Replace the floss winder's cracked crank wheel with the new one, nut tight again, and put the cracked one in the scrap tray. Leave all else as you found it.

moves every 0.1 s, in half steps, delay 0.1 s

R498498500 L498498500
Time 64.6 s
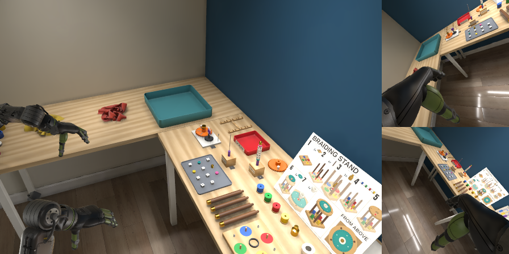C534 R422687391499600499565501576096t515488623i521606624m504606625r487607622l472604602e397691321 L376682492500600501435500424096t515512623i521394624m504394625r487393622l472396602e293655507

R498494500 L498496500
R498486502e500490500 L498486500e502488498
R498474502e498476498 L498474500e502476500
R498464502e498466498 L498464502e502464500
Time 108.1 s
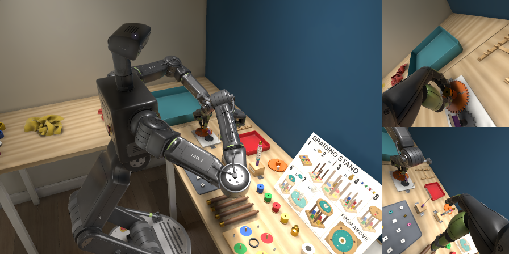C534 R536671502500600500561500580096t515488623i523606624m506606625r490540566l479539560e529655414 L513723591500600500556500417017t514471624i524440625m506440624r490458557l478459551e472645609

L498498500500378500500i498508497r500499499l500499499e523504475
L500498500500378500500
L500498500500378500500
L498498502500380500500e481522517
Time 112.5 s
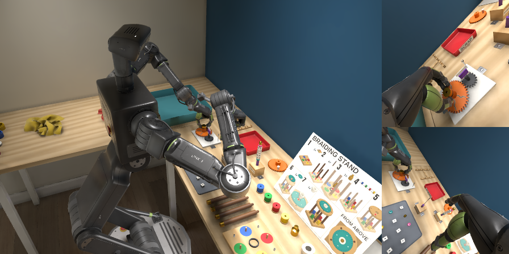C534 R536671503500600500561500580096t515488623i523606624m506606625r490540566l479539560e529655414 L514723591500600500401500485025t515473624i524433625m506434625r490460566l479461560e439633629

Lt500496500i500504500m500505500
Lt499500500i499500500m500499500
Lt500495498i499502499m500501499r500500499l500500499
Lt501489497i499505499m500504498r500500497l501500497
L500498500500492500500t502483495i499507498m500507497
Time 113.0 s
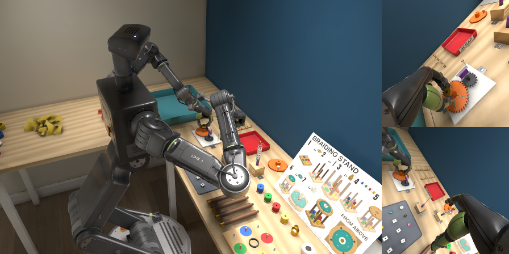C534 R535671503500600500561500580096t515488623i523606624m506606625r490540566l479539560e529655414 L513723591500600500401500484019t515471624i523437625m506437624r490460565l479461559e439634629

L500498500500452500500t501485496r500500497l501499497
L502498502500408500500t501484496i499507498r500500497e559524479
L502498502500384500500m499505499r500500497l500500498
L502498502502378500500t503484495r500500497l500500498
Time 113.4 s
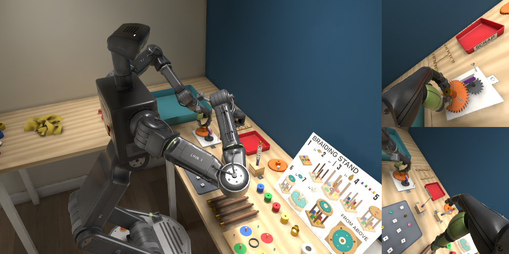C534 R535671503500600500561500579096t515488623i523606624m506606625r490540566l479539560e529654413 L514723591500600499424499435017t513471624i523438625m506439624r490460561l479460555e449638626

L500498500502376502500t504483495m500504499r500500497l500500498
L500498502502378502500l500499498
L500498502502380502500t505483495r500499497l500499498
L498498500502378502500l500499498e563508447
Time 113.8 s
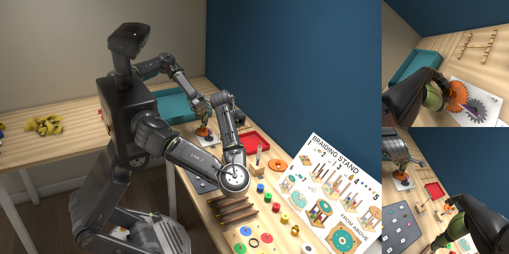C534 R535671502500600500561500580096t515488623i523606624m506606625r490540566l479539560e529654413 L513723591500600499504499400017t513470624i523439625m506439624r490459558l478459553e464646616

L498500502502378502500e557486449
L498498502502378502500r499499499l500499499e542486458
L500498502502378500500e530504470
L498498502502378500500e515506483
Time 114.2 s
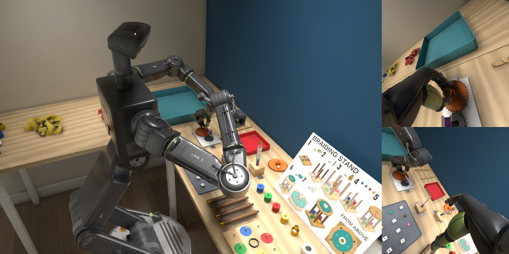C534 R536672502500600500561500580096t515488623i523606624m506606625r490540566l479539560e529654413 L514723591500600500580500440016t513469624i523438625m506438625r490458556l478458551e474645607

L498498502502378500500t506485496i499507498m499506498r500498499
L498498504500378502500
L498498504500378500500
L498498504500380500500
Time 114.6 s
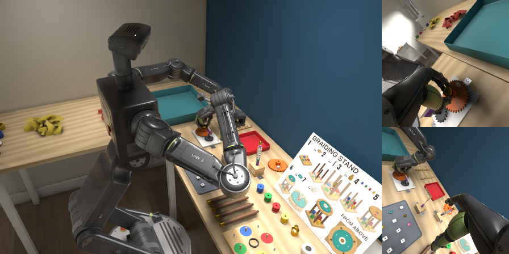C534 R536671502500600500561500580096t515488623i523606624m506606625r490540566l479539560e529654414 L514723591500600500597500524016t515469624i523437625m506438625r490457556l478458551e472649609

L498498502500378500500
L498498502500378500500
L496498502500378500500
L496498502500386500500
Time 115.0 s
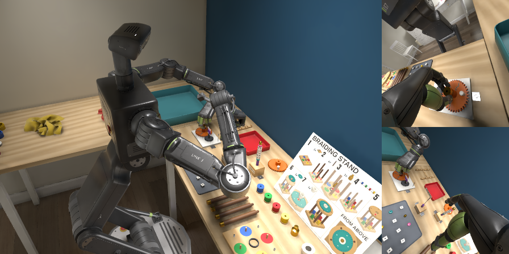C534 R536671502500600500561500580096t515488623i523606624m506606625r490540566l479539560e529654413 L514723591500600501543499590016t516469624i523436625m506439624r490457556l478458551e458651620

L496498502498428500500
L496498500498472500500t502486495i499509497
L498498500
hold
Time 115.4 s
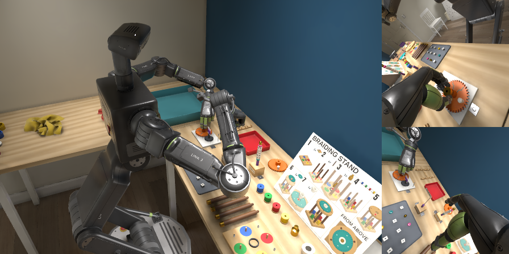C534 R536671503500600500561500580096t515488623i523606624m506606625r490540566l479539560e529654413 L514723591500600500512500599016t515469624i524437625m506439625r490457556l478458551e451651624

Lt502491498i499506499m500503499
L496496500t501497500i500502500m500501500
L496494500500502500500t500501500i500499500m500499500
L498494500500510500500t500503500i500497500m500497500
L498494500500524500500i500497500m500497500
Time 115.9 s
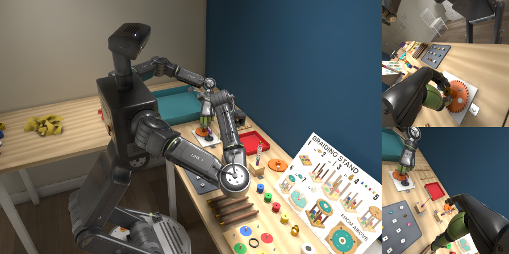C534 R536671503500600500561500580096t515488623i523606624m506606625r490540566l479539560e529654413 L514723591500600500513500599019t515471624i524435626m505437625r490457556l478458551e451651624

L498496500500560498500t500502500
L498500500500598498500
L498498498500614500500
L498496498500616500500e571488444
